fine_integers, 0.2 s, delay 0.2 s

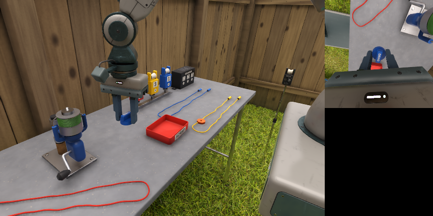R 525 151 911, 1 0 -100, 96 27 1, 34. Camera 185 500 1181, 48 -75 -45, -83 -55 2
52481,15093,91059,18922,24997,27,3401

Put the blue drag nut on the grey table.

51374,14086,81013,21433,22906,28,27
